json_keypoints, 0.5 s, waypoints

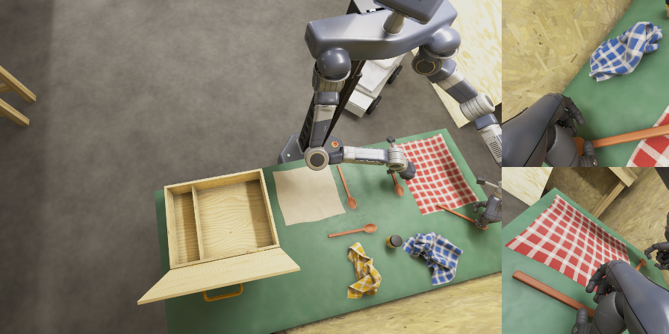R 405 106 893, 0 0 -100, 21 98 0, 14, tips 17 26 107, 17 67 108, 6 43 74, -10 40 66, -21 39 60. L 677 331 905, 2 -1 -100, -91 42 -3, 14, tips 17 -26 106, 17 -67 108, 6 -44 74, -10 -40 66, -22 -39 60. Base. Camera 684 -659 2060, -38 9 -92, 25 97 0
{"right": {"points": [404.4, 105.8, 1013.0, 401.3, 89.1, 892.9, 408.4, 122.8, 893.0], "thumb": [17.0, 25.6, 106.7], "index": [17.2, 66.9, 107.9], "middle": [6.0, 43.2, 73.9], "ring": [-10.3, 40.0, 66.2], "little": [-21.3, 39.2, 59.9]}, "left": {"points": [673.6, 332.4, 1024.5, 660.9, 338.4, 904.1, 692.1, 323.9, 905.0], "thumb": [17.3, -26.0, 106.4], "index": [17.2, -67.1, 108.0], "middle": [6.2, -43.7, 73.9], "ring": [-9.6, -40.1, 65.8], "little": [-21.6, -38.6, 60.0]}, "base": [0.0, 0.0, 0.000]}

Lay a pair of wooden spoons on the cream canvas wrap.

{"right": {"points": [404.4, 105.1, 1008.9, 401.5, 89.5, 888.9, 408.2, 121.0, 888.9], "thumb": [17.3, 27.5, 106.3], "index": [17.8, 67.0, 107.7], "middle": [6.1, 43.3, 74.7], "ring": [-10.3, 40.1, 65.3], "little": [-21.2, 39.3, 58.8]}, "left": {"points": [667.5, 323.5, 1008.1, 655.7, 333.8, 888.1, 680.0, 312.2, 888.2], "thumb": [17.2, -27.5, 106.9], "index": [17.7, -66.6, 108.1], "middle": [6.2, -43.8, 73.9], "ring": [-9.6, -40.2, 65.7], "little": [-21.1, -39.1, 59.5]}, "base": [0.0, -0.3, 0.000]}
